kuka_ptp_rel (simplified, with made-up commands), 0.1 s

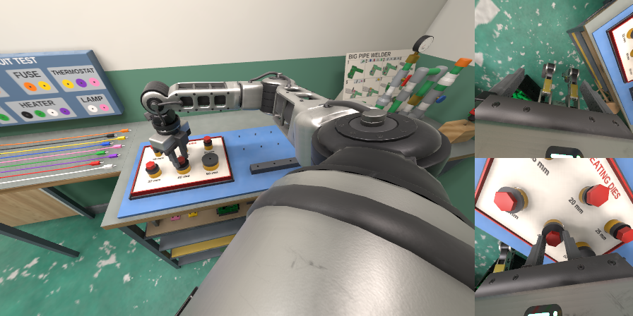R joints 72 51 -75 100 -101 93 -147, 454 -242 839, 0 0 -100, 24 -97 0, 35. L joints 115 40 -86 111 116 -102 74, 360 136 1057, 0 0 -100, 0 -100 0, 110. Torso joints 341. Base. Head -53 46. Camera 88 -65 1216, 42 -56 -72, -80 -60 0

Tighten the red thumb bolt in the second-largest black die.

; hold
